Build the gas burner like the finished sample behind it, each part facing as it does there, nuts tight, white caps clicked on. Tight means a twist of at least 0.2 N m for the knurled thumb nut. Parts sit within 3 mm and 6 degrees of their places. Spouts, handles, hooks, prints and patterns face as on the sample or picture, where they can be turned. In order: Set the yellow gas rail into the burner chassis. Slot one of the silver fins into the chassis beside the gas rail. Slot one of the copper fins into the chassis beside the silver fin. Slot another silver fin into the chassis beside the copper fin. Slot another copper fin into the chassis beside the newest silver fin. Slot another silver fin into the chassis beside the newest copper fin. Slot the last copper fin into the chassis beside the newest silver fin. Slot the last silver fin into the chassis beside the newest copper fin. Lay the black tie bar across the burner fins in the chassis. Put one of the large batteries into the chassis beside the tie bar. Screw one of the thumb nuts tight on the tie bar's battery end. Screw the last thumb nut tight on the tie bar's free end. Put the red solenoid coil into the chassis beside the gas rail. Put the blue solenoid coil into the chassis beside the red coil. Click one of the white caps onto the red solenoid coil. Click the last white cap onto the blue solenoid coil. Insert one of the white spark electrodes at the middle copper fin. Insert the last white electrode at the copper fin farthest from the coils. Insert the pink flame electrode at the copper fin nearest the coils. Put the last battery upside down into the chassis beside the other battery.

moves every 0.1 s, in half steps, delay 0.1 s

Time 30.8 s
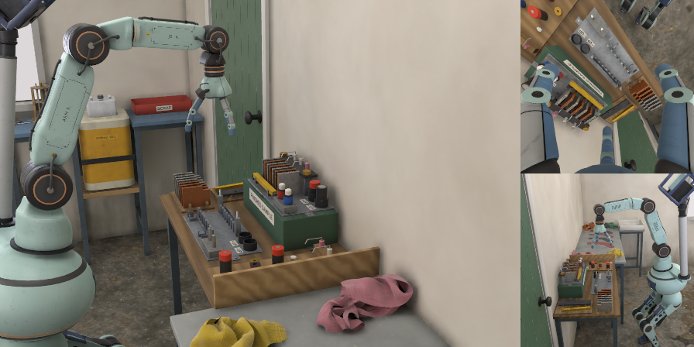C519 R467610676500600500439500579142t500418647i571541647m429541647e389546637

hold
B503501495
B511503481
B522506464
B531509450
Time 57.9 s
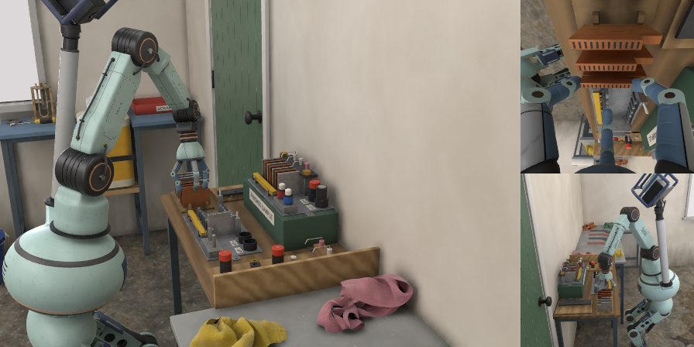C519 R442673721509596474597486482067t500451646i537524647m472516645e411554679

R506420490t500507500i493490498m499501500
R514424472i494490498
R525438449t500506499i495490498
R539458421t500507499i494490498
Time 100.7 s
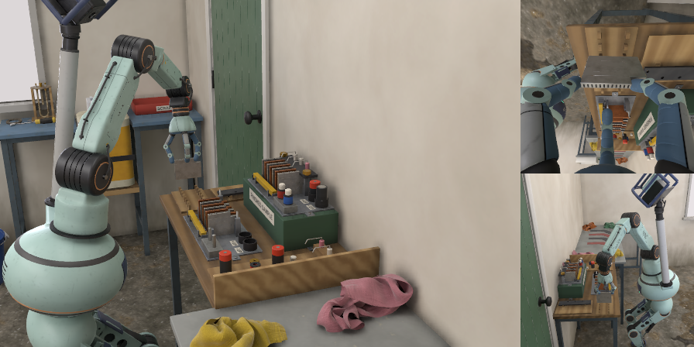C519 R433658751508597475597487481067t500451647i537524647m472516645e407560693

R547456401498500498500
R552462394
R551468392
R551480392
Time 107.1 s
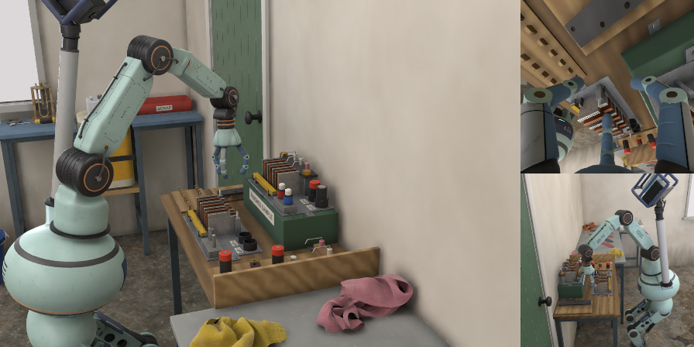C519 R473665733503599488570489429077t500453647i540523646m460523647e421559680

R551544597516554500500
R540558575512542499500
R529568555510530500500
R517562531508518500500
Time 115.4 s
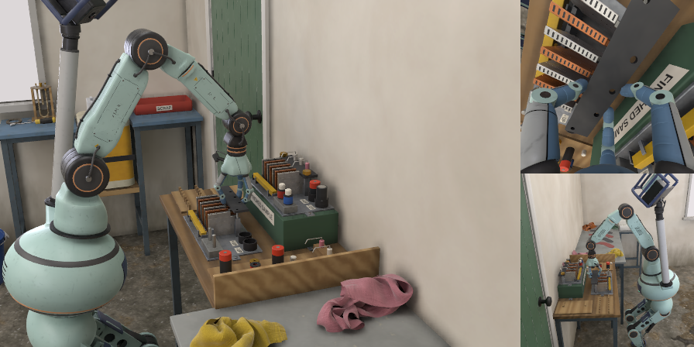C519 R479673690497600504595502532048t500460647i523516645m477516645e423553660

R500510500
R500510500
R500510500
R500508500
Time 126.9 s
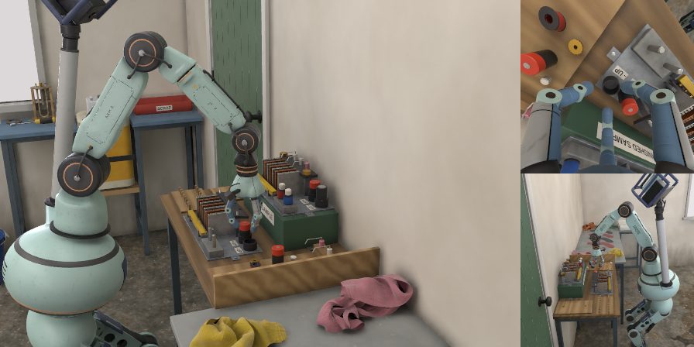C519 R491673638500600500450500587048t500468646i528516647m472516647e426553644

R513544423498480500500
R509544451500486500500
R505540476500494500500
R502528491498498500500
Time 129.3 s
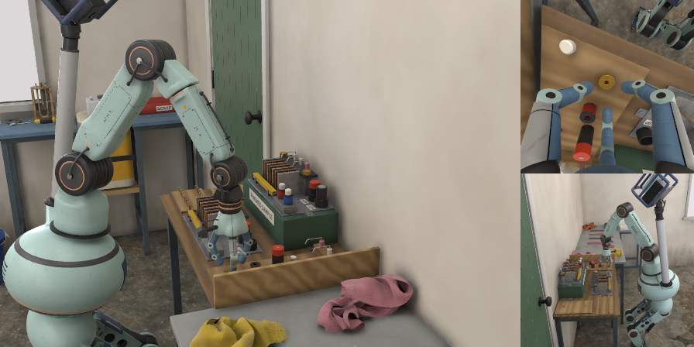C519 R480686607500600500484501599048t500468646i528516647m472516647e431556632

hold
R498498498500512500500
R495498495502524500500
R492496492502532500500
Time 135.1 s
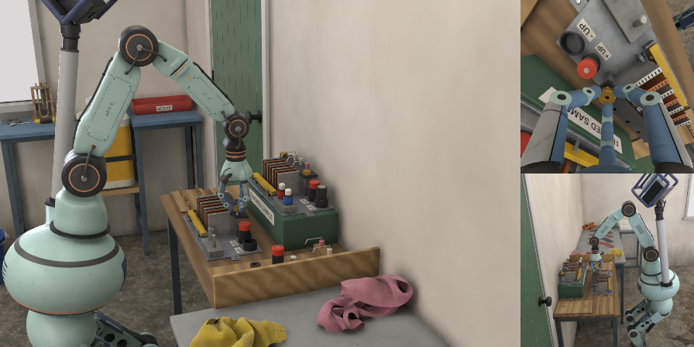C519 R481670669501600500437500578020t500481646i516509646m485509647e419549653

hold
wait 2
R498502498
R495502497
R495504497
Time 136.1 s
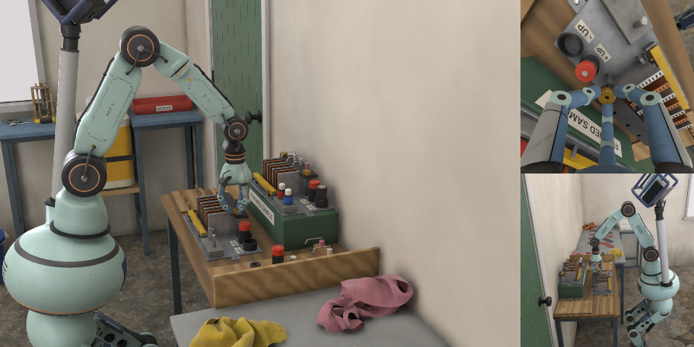C519 R481673668501600500437500578020t500481646i516509646m485509647e420550653

hold
hold
R500500500
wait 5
R498500498500526500500
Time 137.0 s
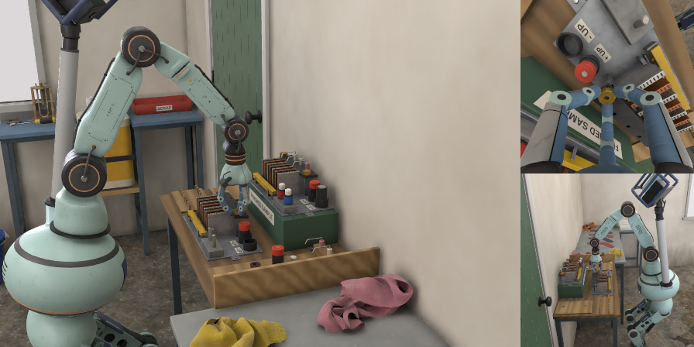C519 R481673668501600500437500578020t500481646i516509646m485509647e420550653

R498500498500558500500
R498500498500584500500i492497497m509494496
R498500498500604500500
R498500498500614500500
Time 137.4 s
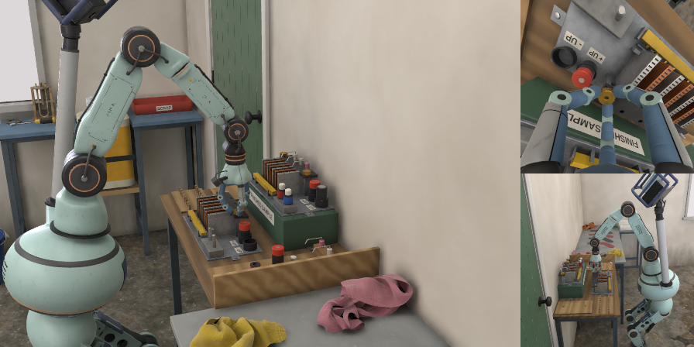C519 R481673668501600500471500596020t500481646i516509646m485509647e420550653

R498500498500612502500
R498500498500612502500
R498500498500614500500
R498500498500614500500
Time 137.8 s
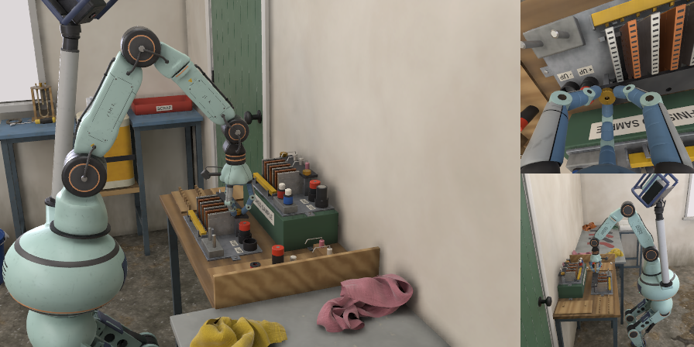C519 R481673668500600500553500585020t500482646i515510647m485510647e420550653

R498500498500616500500
R498500498500614502500
R498500500500614502500
R498500500500612500500
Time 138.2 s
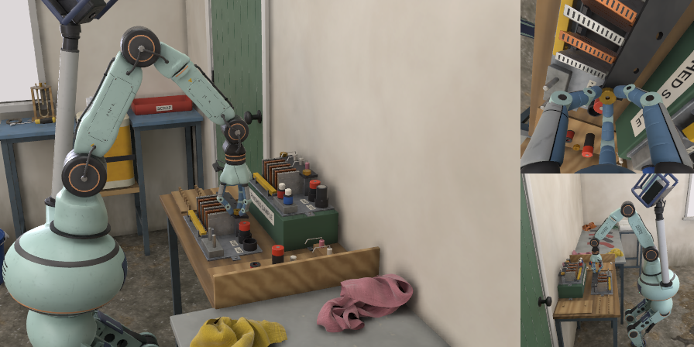C519 R481673668500600500599500515020t500482646i516510647m485510647e420550653

R498500498500614500500
R498500498500616500500
R498500500500616500500t500504498i491495496m509492495
R498500500500614500500
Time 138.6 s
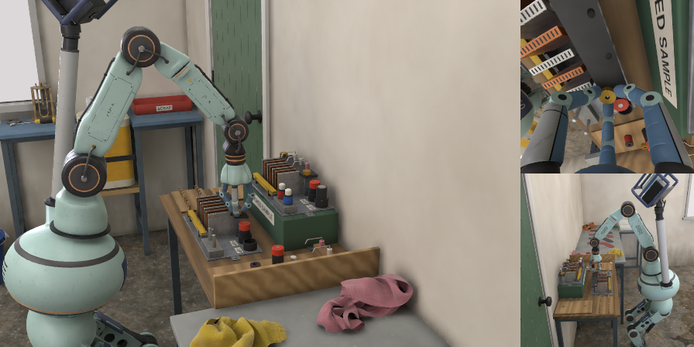C519 R481673668500600500576500435020t500482646i517510647m486510647e420550653

R498498500500612502500
R498498500500616502500
R498500500500614500500
R498498500500614500500t500506498i490498496m507492496
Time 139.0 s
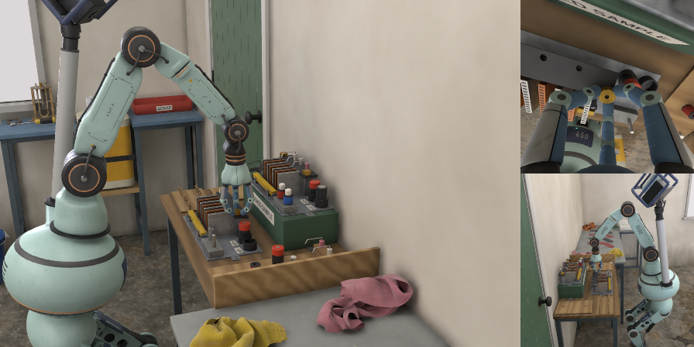C519 R481673668500600501500501400020t500481646i517509647m487509647e420550653

R500498500500614500500
R500498500498614500500
R500498500498604500500
R500500500500564500500t500507497i494496497
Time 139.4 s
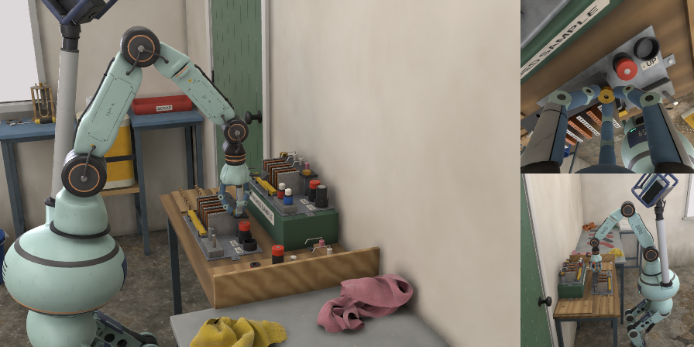C519 R480673668500600500423500436020t500480647i515510646m486508647e420550653

hold
R500498498500504500500i496496498m506494496
Rt500506497i497497498m505495496
Ri496496498m506494496
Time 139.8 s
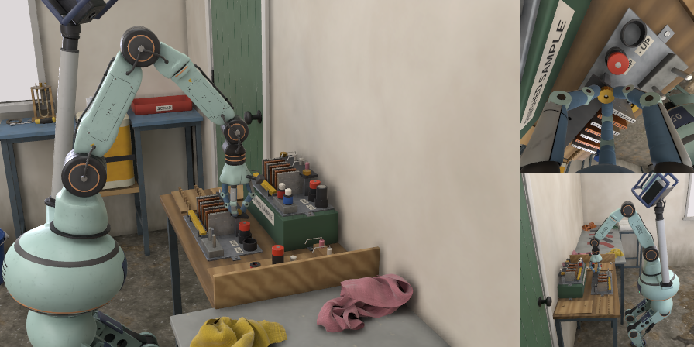C519 R480673668500600501408500460020t500480647i515510646m486508647e420550653

R500500498500498500500t500505498i496497498m505495497
R500500500500496500500t500502499i499499499m502498499
R502498500500490500500t500499500i501501500m499501500
R502498498500470500500t500497500i503502500m497502500
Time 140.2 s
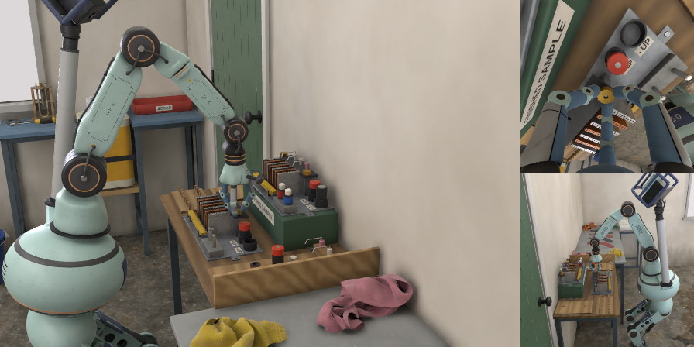C519 R480673668500600501409500459020t500479646i515510646m485508647e420550653

R500500498500450500500t500496500i503502500m497502500
R500500500500422500500i503501500
R500500502500396500500t500501500m496502500
R500500500500388500500i502500500m497502500
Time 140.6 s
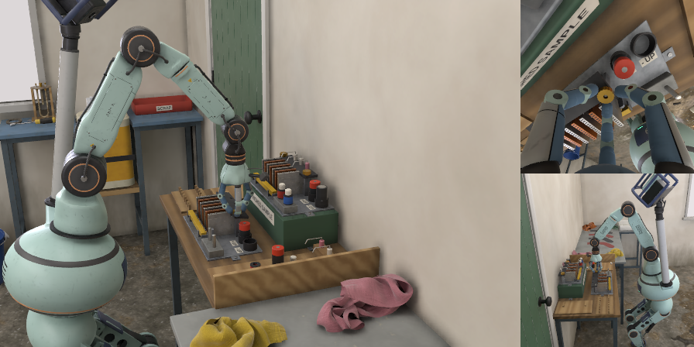C519 R481673668500600500431500428028t500475647i518512646m482510647e420550653

R500500500502388500500t500501500
R500500500502386500500
R500500500500384500500m500500499
R500500500500384500500
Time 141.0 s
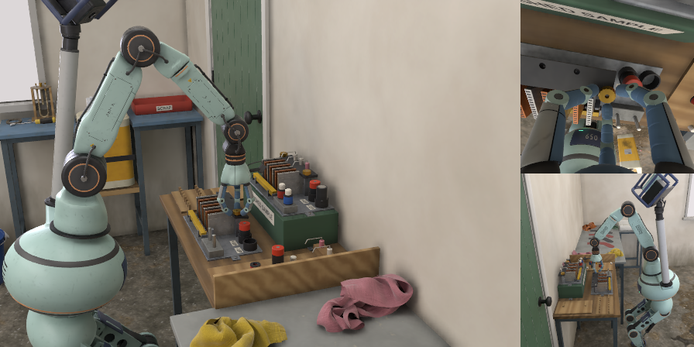C519 R481673668500600501509501400030t500477647i520512646m479512647e420550653

R500500500500386500500
R500500500500384500500
R500500500500386500500
R500500500502386500500
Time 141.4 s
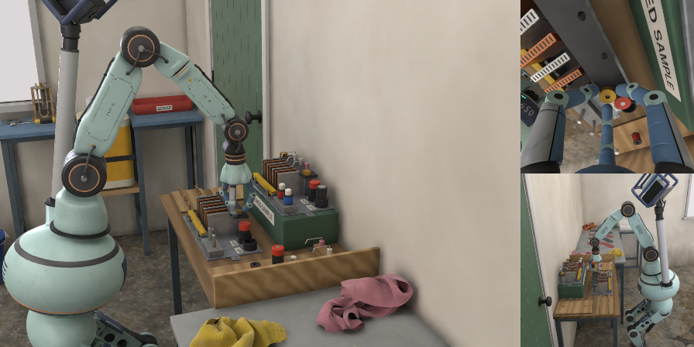C519 R481673668500600500582500443030t500477646i520512646m480512646e420550653

R500500500502388500500
R500500500500386500500
R500500500500384500500
R500500500500384500500
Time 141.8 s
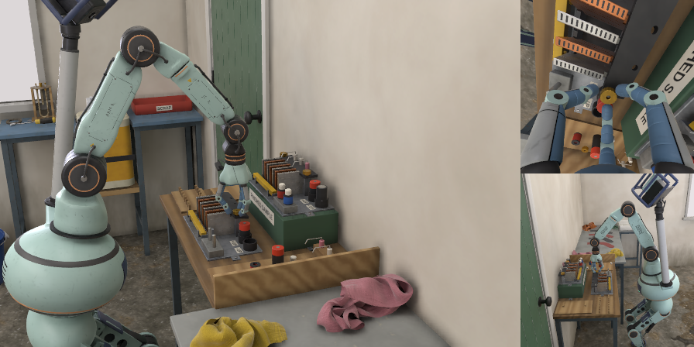C519 R481673668500600501597500525030t500477646i520512646m480512646e420550653

R500500500500388500500
R500500500500386500500
R500500500500386500500
R500500500500384500500
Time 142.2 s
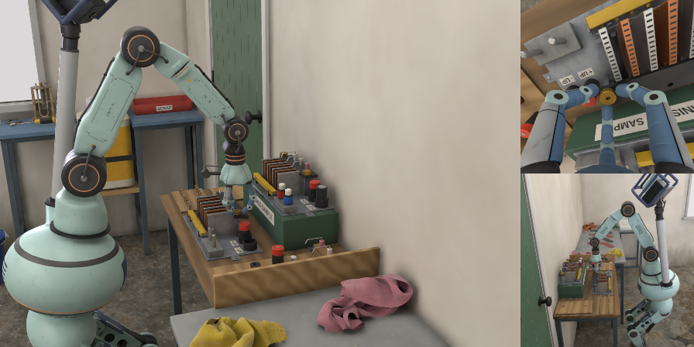C519 R481673668500600501543499590030t500477646i520512646m480512646e420550653

R500500500500384500500
R500500500500384500500
R500500500502386500500
R500500500502386500500
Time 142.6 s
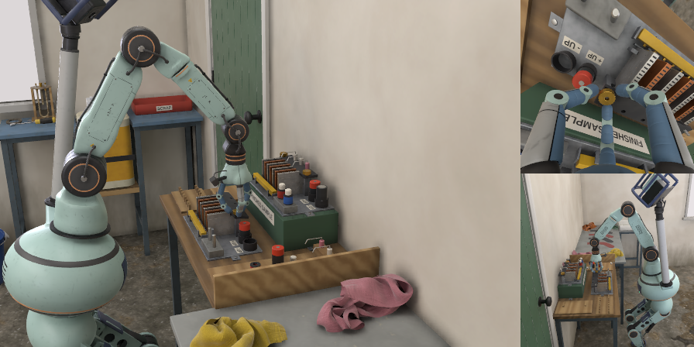C519 R481673668500600500458500591030t500477646i520512646m480512646e420550653

R500500500500388498500
R500500500500386498500
R500500500500396500500
R500500500500434500500
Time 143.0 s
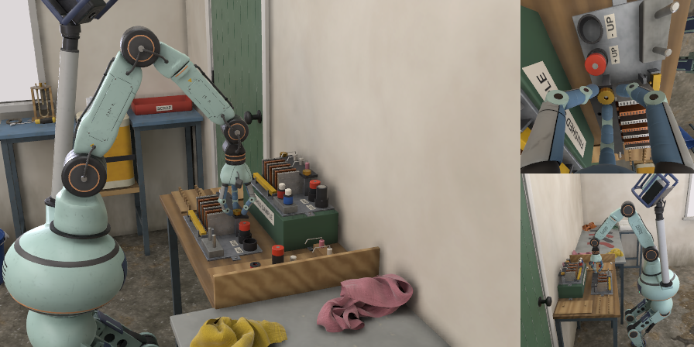C519 R481673668500600500404500527030t500477646i520512646m480512646e420550653

R500500500500476500500
hold
hold
R500500500500502500500t500505500i496498500m504498500
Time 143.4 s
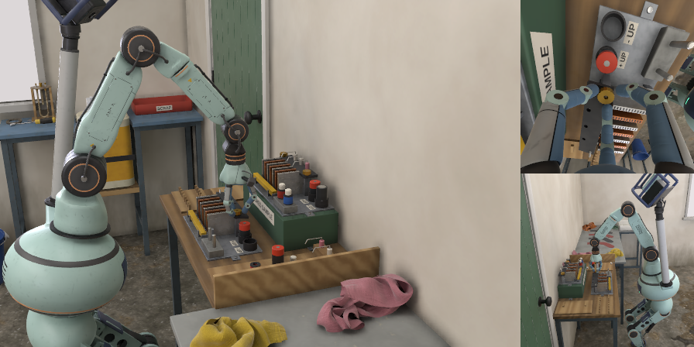C519 R481673668500600500400500497030t500477646i520512646m480512646e420550653

R500500500500506500500
R500500502500510500500t500505500i496498500
R500500502500514500500t500499499i496497500m504498500
R500500500500528500500t500499499i496497500m499500500
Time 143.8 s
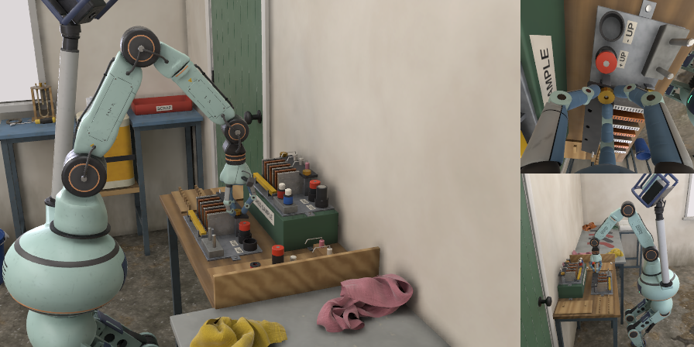C519 R481673668500600500400500501023t500480647i516510646m483510646e420550653

R500500500500548500500t500504499i498498499m502499499
R500500500500574500500t500509498i493496496m507496497
R500500500500594500500m507495497
R500500500500602500500t500507497i491497495m508494496
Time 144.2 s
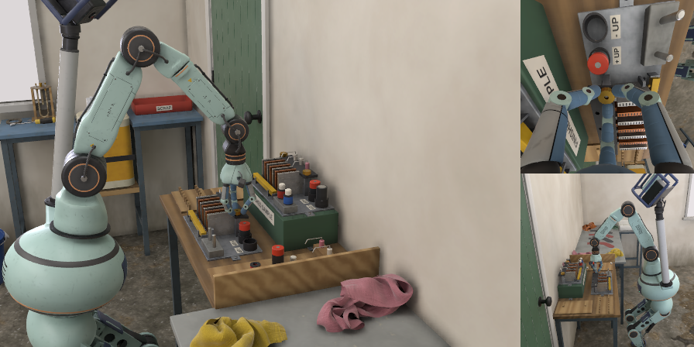C519 R481673668500600500407500537021t500481647i516507647m484510646e420550653

R500500500500606500500t500508497i489496495m509493495
R500500500500606500500t500509496i488496494m511492494
R500500500500606502500i487495493m512492493
R500500500500606502500t500510496i486494493m513491493
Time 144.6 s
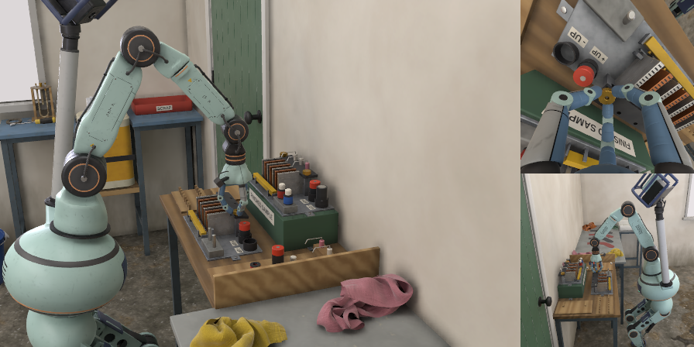C519 R481673668501600500460500592019t500483646i515507646m484510646e420550653

R500500500498608500500
R500500500498606500500
R502500500500606500500i486495493m512491493
R502500500500606500500
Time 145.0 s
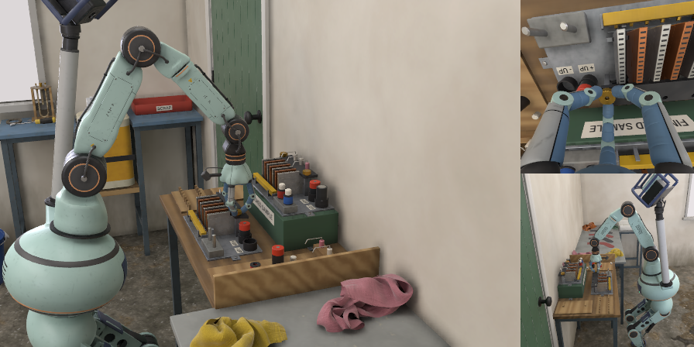C519 R481673668500600500539500592019t500483646i515507646m485511646e420550653

R500500498500604500500
R500500498500606500500
R500500498500606500500i487496494m512490493
R500500498500606500500
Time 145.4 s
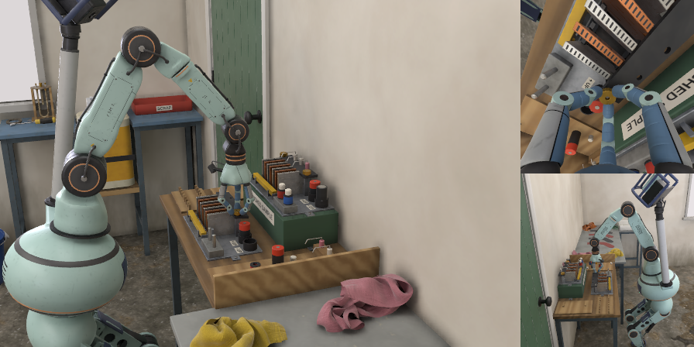C519 R481673668500600500593500536019t500483646i515508646m485511646e420550653

R500500498500606500500i486496493
R500500498500606500500
R500500498500606500500
R499500496500606500500
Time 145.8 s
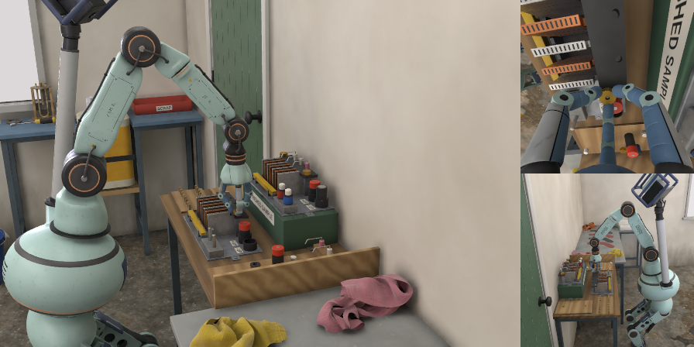C519 R481673668500600501591500458019t500483646i516508646m485511646e420550653

R499500496500606500500
R498500498498606502500
R498500498498606502500
R497500497500604500500
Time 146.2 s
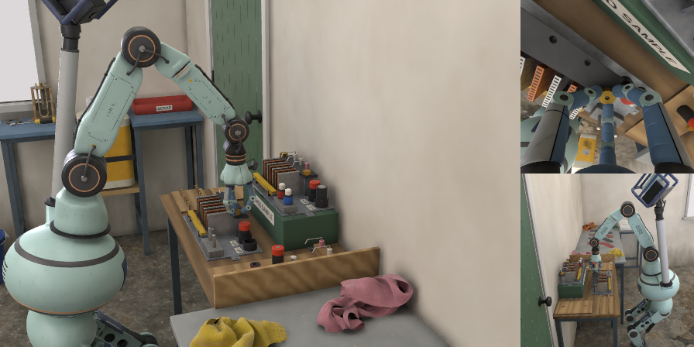C519 R481673668500600501532501405019t500483646i516508646m485511646e421550653

R495500497500606500500t500510495i485497493m512491493
R496500499498606500500
R496500499498606500500
R496500499500606500500
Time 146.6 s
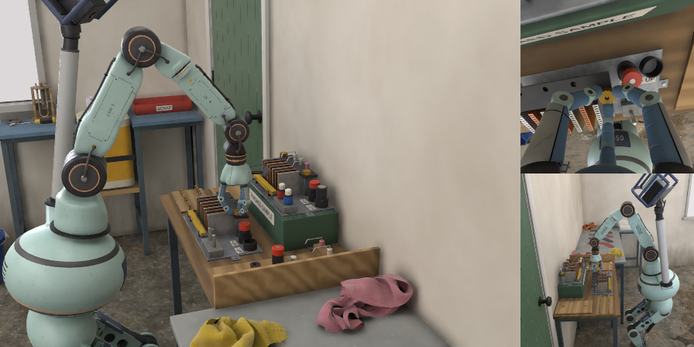C519 R481673668500600501454501411019t500483646i515508646m485510646e420550653

R496500499500598500500
R496500501500562502500
R496500501500522502500
hold
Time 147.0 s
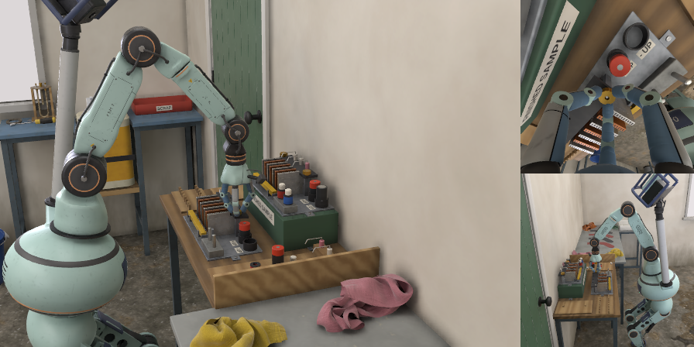C519 R481673668500600501409501458019t500483646i515508646m485510646e420550653

hold
R500500500500500500500
Ri485498494m513492493
hold
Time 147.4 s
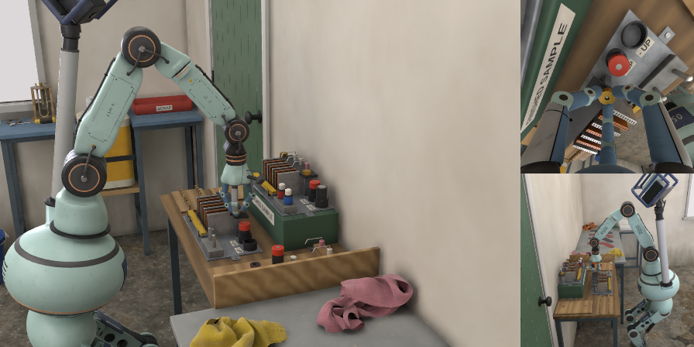C519 R481673668500600501408501460019t500483646i515508646m484510646e420550653

hold
R500500500
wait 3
Ri487496495m512493494
R498500500500496500500t500505498i494498498m506497498
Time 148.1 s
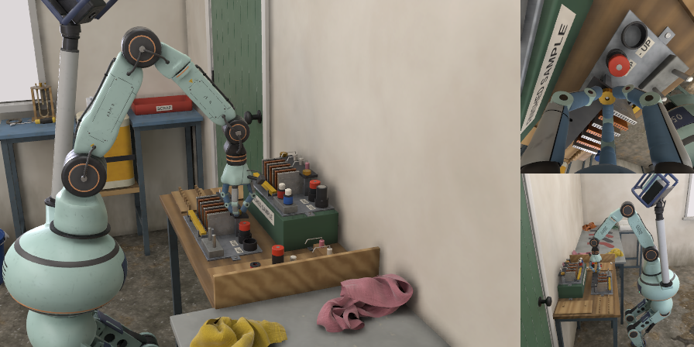C519 R481673668500600501408501460019t500483646i515509646m484511646e421550653

R496500501500488500500t500499500i501500500m500500501
R496500501500470500500t500498500i502501500m498501500
R496500501500450500500t500497500i503502500m497502500
R498498500500422500500m498502499
